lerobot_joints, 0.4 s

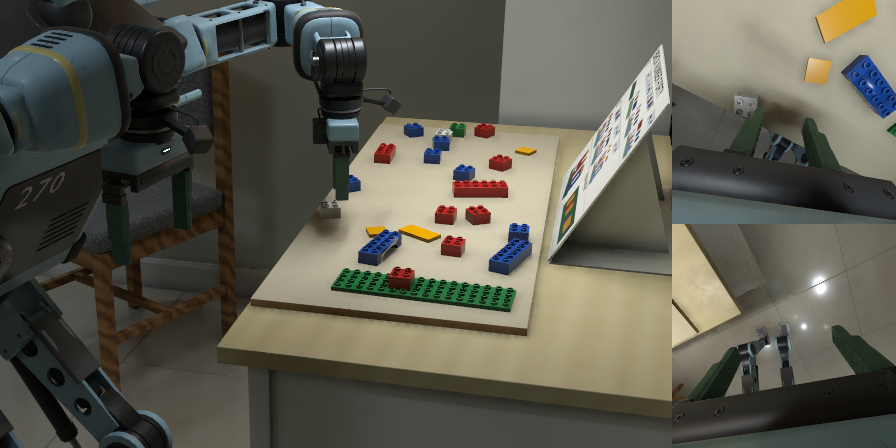R joints 138 47 -85 126 -71 97 -99, 393 -180 972, 0 0 -100, 0 -100 0, 110. L joints 146 81 -114 132 -87 87 -99, 375 356 861, 0 -1 -100, 50 -86 1, 46. Torso joints 329. Base. Camera 1089 -1126 1436, -41 84 -36, 90 44 0
{"right_j1.pos": 138.4, "right_j2.pos": 47.1, "right_j3.pos": -84.8, "right_j4.pos": 126.0, "right_j5.pos": -71.0, "right_j6.pos": 97.0, "right_j7.pos": -99.4, "right_grip.pos": 100, "left_j1.pos": 146.4, "left_j2.pos": 80.5, "left_j3.pos": -114.2, "left_j4.pos": 132.1, "left_j5.pos": -87.4, "left_j6.pos": 86.7, "left_j7.pos": -99.0, "left_grip.pos": 42, "t1.pos": 328.9, "forward.pos": 0.0, "left.pos": 0.0, "turn_left.pos": 0.0}

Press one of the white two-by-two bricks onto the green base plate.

{"right_j1.pos": 138.4, "right_j2.pos": 47.0, "right_j3.pos": -84.9, "right_j4.pos": 125.9, "right_j5.pos": -71.0, "right_j6.pos": 97.0, "right_j7.pos": -99.4, "right_grip.pos": 100, "left_j1.pos": 144.7, "left_j2.pos": 92.3, "left_j3.pos": -114.2, "left_j4.pos": 135.9, "left_j5.pos": -91.6, "left_j6.pos": 89.3, "left_j7.pos": -102.5, "left_grip.pos": 42, "t1.pos": 328.9, "forward.pos": 0.0, "left.pos": 0.1, "turn_left.pos": 0.0}
